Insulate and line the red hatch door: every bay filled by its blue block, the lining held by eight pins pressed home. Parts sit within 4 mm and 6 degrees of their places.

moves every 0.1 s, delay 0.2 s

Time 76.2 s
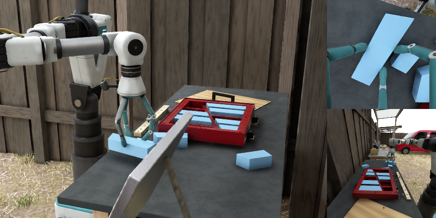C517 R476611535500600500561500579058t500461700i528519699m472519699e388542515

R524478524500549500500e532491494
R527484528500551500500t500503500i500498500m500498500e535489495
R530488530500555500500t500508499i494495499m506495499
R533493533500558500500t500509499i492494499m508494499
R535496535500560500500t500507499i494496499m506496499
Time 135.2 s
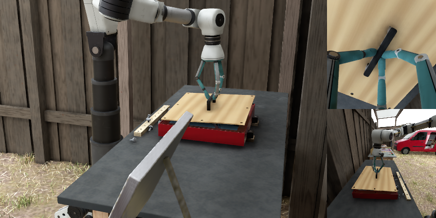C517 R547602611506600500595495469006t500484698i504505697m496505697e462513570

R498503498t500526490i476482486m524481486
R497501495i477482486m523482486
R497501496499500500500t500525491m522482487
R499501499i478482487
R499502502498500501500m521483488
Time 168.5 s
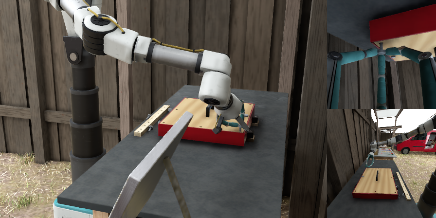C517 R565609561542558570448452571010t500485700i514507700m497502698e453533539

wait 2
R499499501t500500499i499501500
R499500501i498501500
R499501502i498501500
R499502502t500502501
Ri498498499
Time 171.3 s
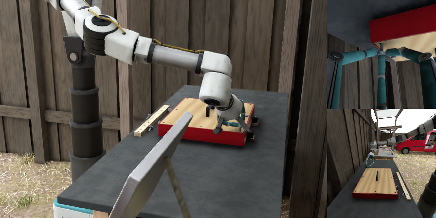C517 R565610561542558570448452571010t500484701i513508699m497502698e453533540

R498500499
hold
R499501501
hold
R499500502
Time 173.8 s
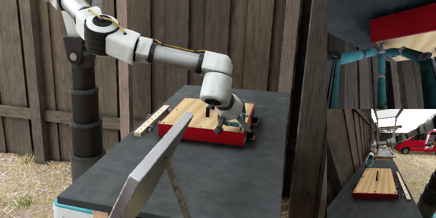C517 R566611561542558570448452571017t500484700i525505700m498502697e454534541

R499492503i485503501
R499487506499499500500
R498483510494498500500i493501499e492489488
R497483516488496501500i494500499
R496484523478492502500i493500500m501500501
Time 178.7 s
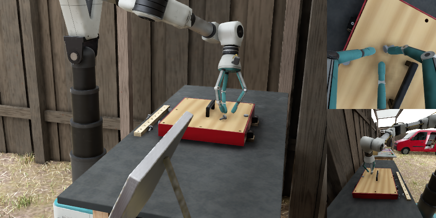C517 R558607596498593464408512537029t500479700i518510700m482511700e487511570

hold
hold
hold
hold
Rt500499500i501501500m513492499
hold
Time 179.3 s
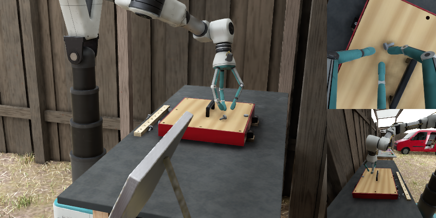C517 R558607597504593464409518537029t500479700i518510700m482511700e487510568

Rm512493498
hold
hold
hold
hold
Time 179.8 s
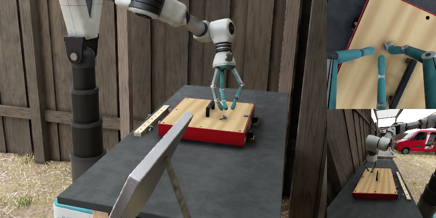C517 R558607597504593464409518537019t500478700i519511700m497502698e487510568

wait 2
R500494500503508499500t500501500i499499500m485509502
R501488499506517497500
R502486496510531496500
R503487493513542496500
R505491490514550497500
R506494488514554499500e498506498
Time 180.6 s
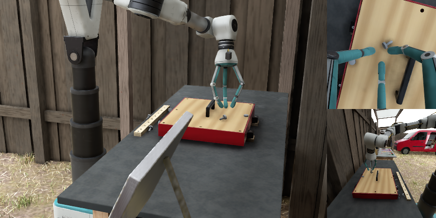C517 R558603596497597475428516568029t500479700i518510700m482511700e485511566

R506499488512556502500e501507505
R505503489511555504500e503508508
R503507492508544505500
R501509494505531504500
R500508497503518502500
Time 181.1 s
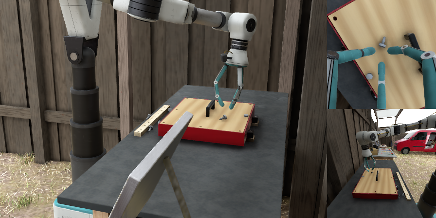C517 R559604593484599496486502599029t500479700i518510700m482511700e485513567

hold
R499501500
hold
hold
hold
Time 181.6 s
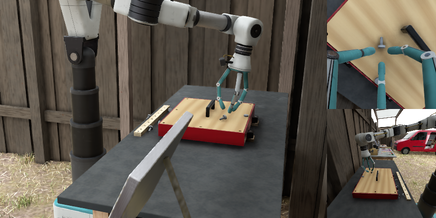C517 R559606592482598501502499600029t500479700i518510700m482511700e485515568

Rt500499500i501501500m513492499
hold
Rm512493498
hold
hold
hold
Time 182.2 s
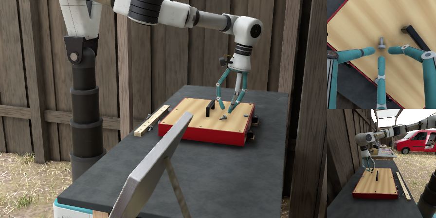C517 R559606592482598501502499600020t500478700i519511700m496502698e485515567

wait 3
R499505504493500503500
R499511507486501505500
R498515508486501505500
R497514506
R496513502
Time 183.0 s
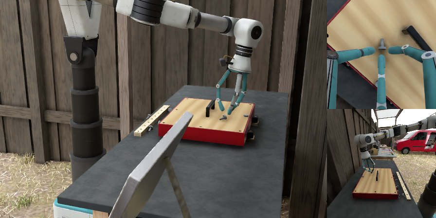C517 R559609593478597492502509600019t500478700i519511700m497502698e488516575

R495512499498500501500
hold
R498504501
hold
hold
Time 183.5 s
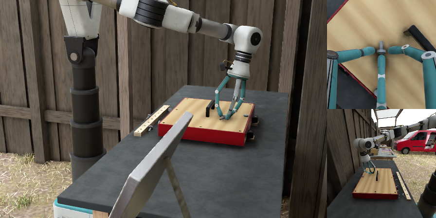C517 R558613593476596488502513599019t500478700i519511700m497502698e489519578

hold
Rt500507500i494497500
hold
hold
hold
Rt500501499i498497499
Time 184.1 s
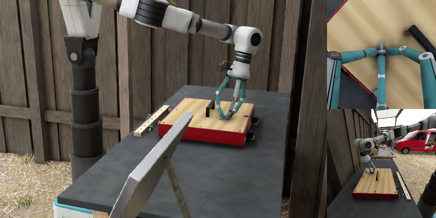C517 R558614593476596488502513599011t500484700i514509700m497502698e489519578

Rt500502499i498496499
Ri497495498
hold
Rt500503499
Ri497496498
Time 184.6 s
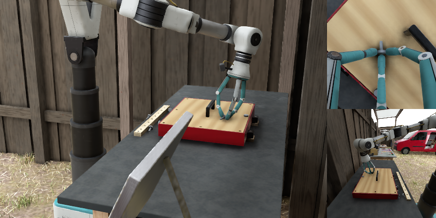C517 R558614593476596488502513599010t500484699i513507699m497502698e489519578

hold
hold
R500492502
R501485502500500499500
R502475502500501496500
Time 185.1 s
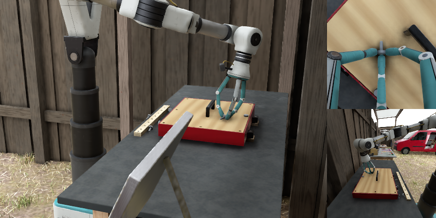C517 R558613593476596488502513599010t500484699i513507699m497502698e489519578

R501470503500502493500e494483475
R499470507500504489500
R497475513500505486500
R495482528501508478500
R492488543503511470500
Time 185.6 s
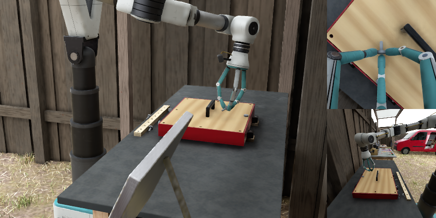C517 R559603595489599488508513599010t500484699i513507699m497502698e486513568

R489493559505514461500
R486497571508516454500
R485500579512516451500e471543482
R486501581515515451500
R487503579516513453500
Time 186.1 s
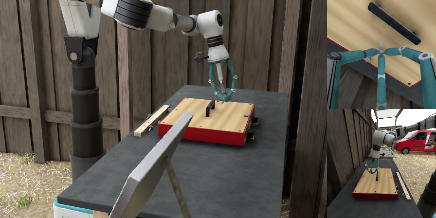C517 R559601619542590492530494595010t500484699i513507699m497502698e474521554

R488505574517511456500
R490507565515508462500
R492510555511506471500e483553533
R495513541507503481500
R497516529
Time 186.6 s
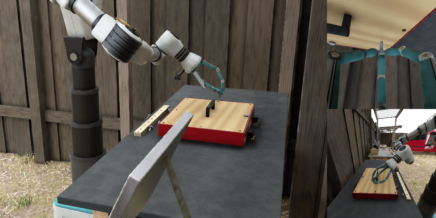C517 R558602645581559498531460586010t500484699i513507699m497502698e466547563

R499514517
R499509509501500498500
hold
hold
hold
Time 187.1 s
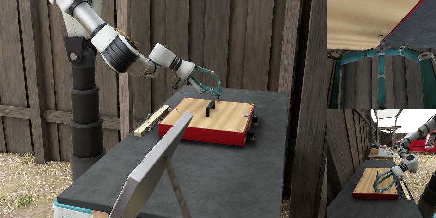C517 R558606651585553499529456585010t500484699i513507699m497502698e464553569

hold
hold
hold
R500499500
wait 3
R499502501498500500500
R499505501497499499500
R499507502
R499507502
